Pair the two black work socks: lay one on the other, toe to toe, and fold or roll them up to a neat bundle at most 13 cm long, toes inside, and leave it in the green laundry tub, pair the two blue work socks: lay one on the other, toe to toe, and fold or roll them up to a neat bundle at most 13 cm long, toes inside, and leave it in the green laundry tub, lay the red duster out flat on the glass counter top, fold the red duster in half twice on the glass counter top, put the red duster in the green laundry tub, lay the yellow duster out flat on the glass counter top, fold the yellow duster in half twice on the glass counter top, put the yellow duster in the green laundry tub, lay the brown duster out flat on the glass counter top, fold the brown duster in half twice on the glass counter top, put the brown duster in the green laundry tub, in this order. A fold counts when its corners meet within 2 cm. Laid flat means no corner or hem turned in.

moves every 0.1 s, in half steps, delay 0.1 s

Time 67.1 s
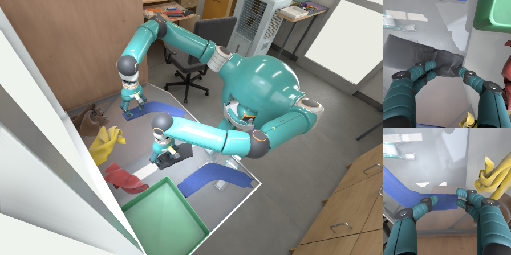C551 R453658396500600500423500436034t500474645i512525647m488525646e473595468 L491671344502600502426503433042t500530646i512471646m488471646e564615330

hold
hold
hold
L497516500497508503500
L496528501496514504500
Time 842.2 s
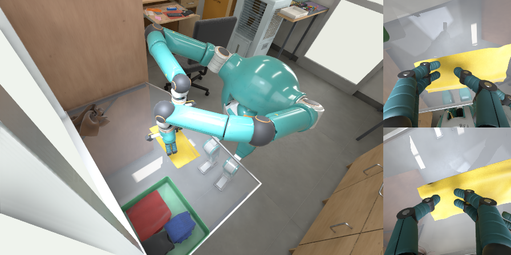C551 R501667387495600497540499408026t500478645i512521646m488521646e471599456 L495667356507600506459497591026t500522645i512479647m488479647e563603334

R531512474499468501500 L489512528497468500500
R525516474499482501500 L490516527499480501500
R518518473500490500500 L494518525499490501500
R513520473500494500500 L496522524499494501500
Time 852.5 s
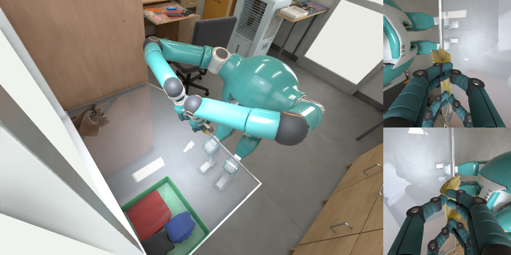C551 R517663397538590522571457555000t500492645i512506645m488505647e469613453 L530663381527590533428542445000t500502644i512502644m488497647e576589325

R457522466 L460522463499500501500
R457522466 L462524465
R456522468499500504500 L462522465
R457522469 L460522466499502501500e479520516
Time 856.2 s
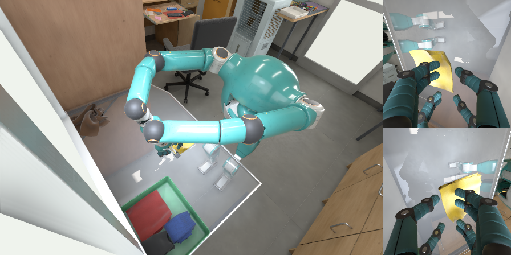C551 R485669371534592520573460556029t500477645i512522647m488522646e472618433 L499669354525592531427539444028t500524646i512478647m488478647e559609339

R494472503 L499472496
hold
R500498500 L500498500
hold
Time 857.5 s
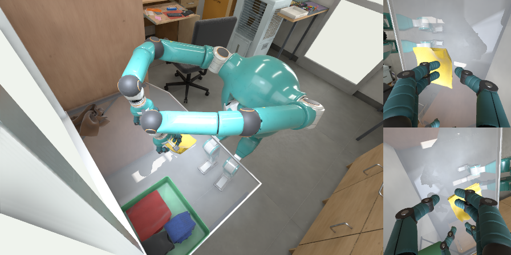C551 R470656382518597515589477540029t500477645i512522647m488522646e470607447 L497665355526594522430534437028t500524646i512478647m488478647e557606345

R455482531493526516500e499484547 L493508513490494510500
R453484530492526517500 L494512514492494509500
R452484528492526517500 L493510513492494509500
R453486527490526516500 L493512513492494509500
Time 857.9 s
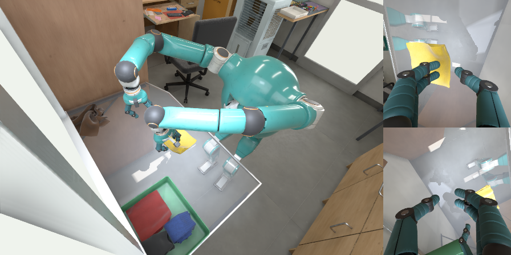C551 R460652388508599506597491522029t500477645i512522647m488522646e470604457 L496667358519597516431525432028t500524646i512478647m488478647e559602343

R455490526490522516500 L496514513493496507500
R455492523492520517500 L496512510494496506500
R458496520492520517500 L496512507496496504500
R458498520490520516500 L497512506496496504500
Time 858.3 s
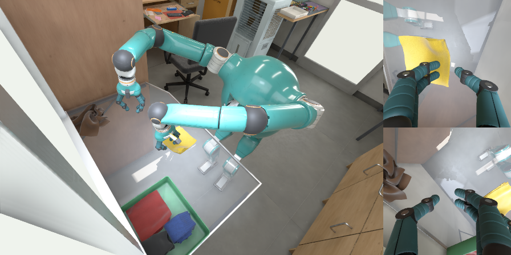C551 R450650393496600499600504505029t500477645i512522647m488522646e470604466 L494670360514598512433518428028t500524646i512478647m488478647e559601343

R456496519490520516500 L499512507496498504500
R460496517490518516500 L499510507496498504500
R476498510493512510500 L499508504
hold
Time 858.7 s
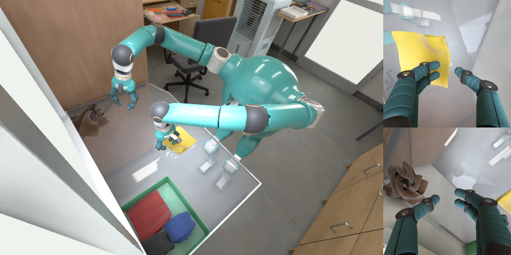C551 R442649396486599493599514492029t500477645i512522647m488522646e471604470 L494672362511599509434514427028t500524646i512478647m488478647e559600343

hold
hold
R500500500 L501510499500502500500
L501520499
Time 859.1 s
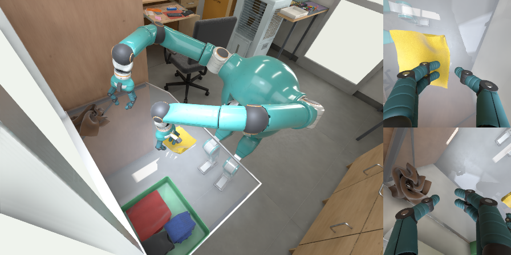C551 R440649397484598493598515490029t500477645i512522647m488522646e471604471 L494673362511599509434514427028t500524646i512478647m488478647e559600343

L501522499500502500500
L500514500
L500508500
L500508500
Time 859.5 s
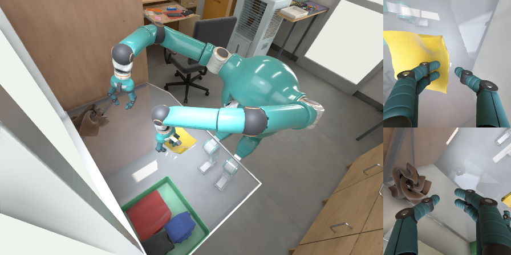C551 R440649397484598493598515490029t500477645i512522647m488522646e471604471 L494677361511599509433514427028t500523646i512478647m488478647e559602342

hold
hold
Lt500496500i500504500m500505500
Li500505500
Lt500496500i500505500m500505500
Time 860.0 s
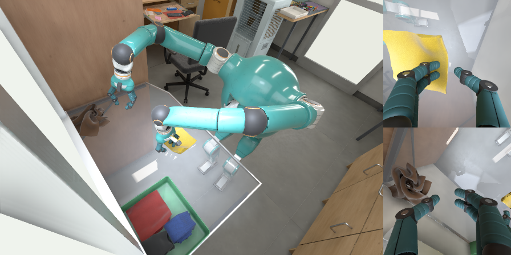C551 R440649397484598493598515490029t500477645i512522647m488522646e471604471 L494677361510599508433513427026t500522645i512479647m488479647e559602342

Lt500496501i500505500m500505500
Lt500496501i500505500m500505500
Lt500496501i500505500m500505500
Lt500495500i500505500m500506500
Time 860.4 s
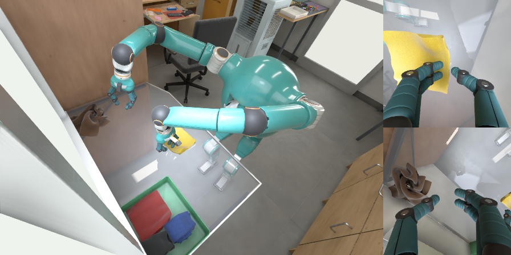C551 R440649397484598493598515490029t500477645i512522647m488522646e471604471 L494677361510599509433513427012t500515645i512486647m488486647e559602342

Lt500495500i500505500m500506500
Lt500495500i500505500m500506500
Lt500495500i500506500m500506500
Lt500495500i500506500m500507500
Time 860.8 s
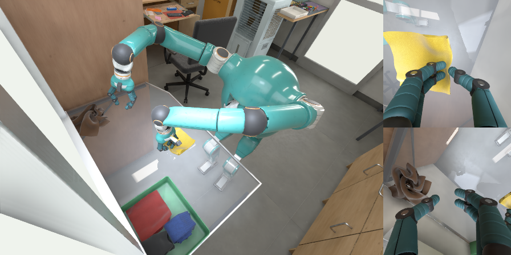C551 R440649397484598493598515490029t500477645i512522647m488522646e471604471 L494677361511599509433514427003t500510646i512490647m488490647e559602342

Lt500494500i500507499m500507499
Lt500499500i500508499m500503499
Lt500493497i500508497m500508497
Lt500484492i500514493m500516493
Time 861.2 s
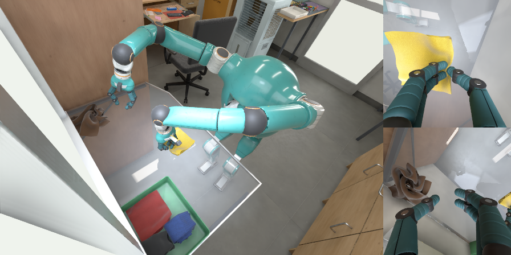C551 R440649397484598493598515490029t500477645i512522647m488522646e471604471 L494677361511599509433514427000t500508647i512493648m488492649e559602342

Lt500476486i500520489m500521489
Lt500475485i500520489m500522489
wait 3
L500500500e500490500
L500494500499500501500
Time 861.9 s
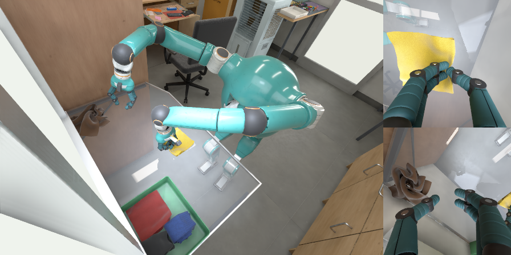C551 R440649397484598493598515490029t500477645i512522647m488522646e471603471 L494677361511599509433514427000t500506646i512495647m488495647e559601342

L501490501
L503486500499500501500t500476486
L503470500499502504500
L504456501497502506500
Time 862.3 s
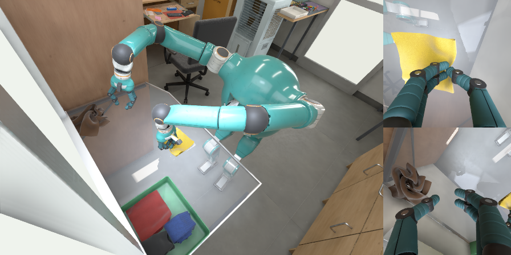C551 R440649397484598493598515490029t500477645i512522647m488522646e471603471 L494674361510599508432512427000t500506646i512496647m488495647e560598342

L506450503494502506500
L506452503494502506500
L503470503
hold
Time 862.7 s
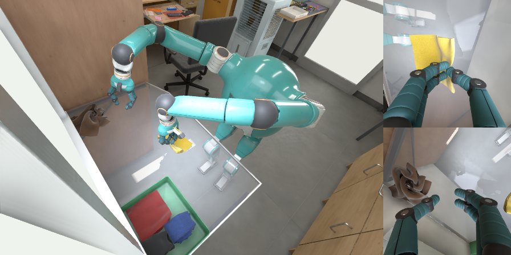C551 R440649397484598493598515490029t500477645i512522647m488522646e471603471 L495665362506600505431507428000t500506646i512496647m488495647e563591342

hold
hold
L500500500
L500496497
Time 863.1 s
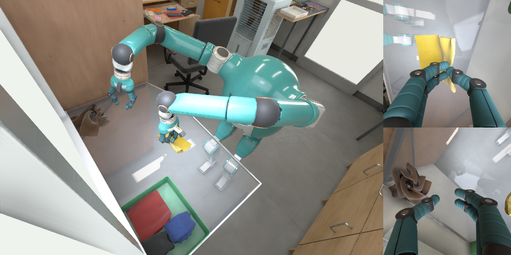C551 R440649397484598493598515490029t500477645i512522647m488522646e471603471 L495664362505600504431507428000t500506646i512496647m488495647e563591342

L501474490497502503500
L501448482494502509500
L504436479493504510500
L503438477492504509500
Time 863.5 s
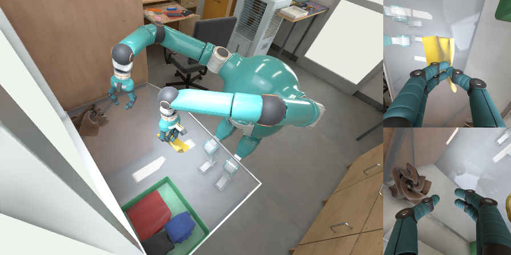C551 R440649397484598493598515490029t500477645i512522647m488522646e471603471 L495656359502600502430502429000t500506645i512496647m488495647e565587341

L501444473492504509500
L500446469492502511500
L500452463492502511500
L498458459490502510500
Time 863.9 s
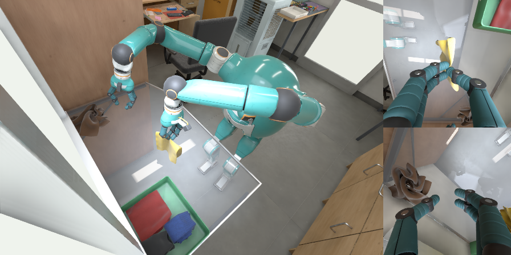C551 R440649397484598493598515490029t500477645i512522647m488522646e471603471 L496643352493600495428491431000t500506645i512496647m488495647e572578338

L497466452492502509500e523478494
L497468449490502510500e523480491
L496470448490502510500
L494472446492502511500
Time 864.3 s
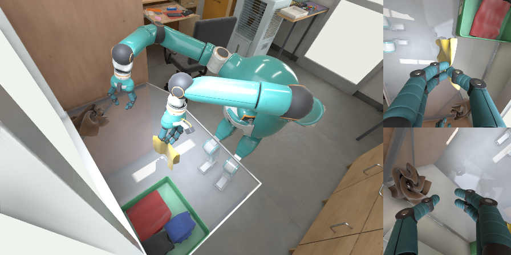C551 R440649397484598493598515490029t500477645i512522647m488522646e471603471 L495637342487598488428483433000t500506645i512496647m488495648e576575337

L494478443492504511500
L493480439490504510500
L491484438490502510500
L487488434489502511500
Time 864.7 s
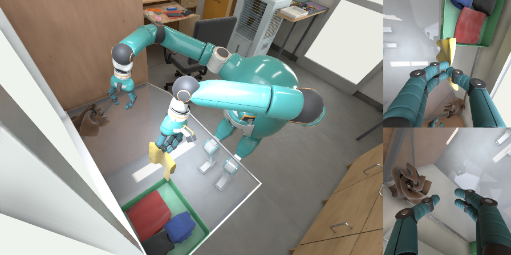C551 R440649397484598493598515490029t500477645i512522647m488522646e471603471 L493631328478596482429471436000t500506645i512496647m488495648e581574332

L486494432489502511500
L484496431492502511500
L483498429492502511500
L481500428490502510500
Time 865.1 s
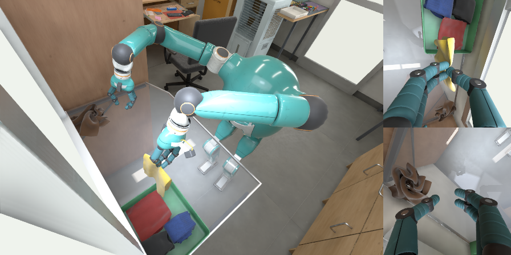C551 R440649397484598493598515490029t500477645i512522647m488522646e471603471 L490630313470592475430461440000t500506645i512496647m488495648e582576328

L480500429490502510500
L477502432490502510500
L474504435490500510500
L473508436492500511500
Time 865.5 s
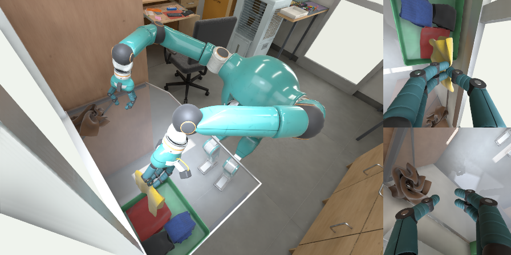C551 R440649397484598493598515490029t500477645i512522647m488522646e471603471 L486630299464588470432453443000t500506645i512495647m488495648e581580326

L472510438492500511500
L472510444492500509500
L480506466
hold
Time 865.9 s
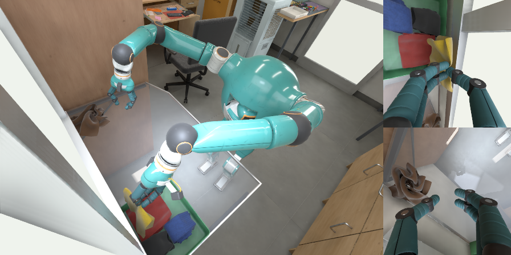C551 R440649397484598493598515490029t500477645i512522647m488522646e471603471 L480632286459584465435446446000t500506645i512495647m488495648e576588325

hold
hold
hold
hold
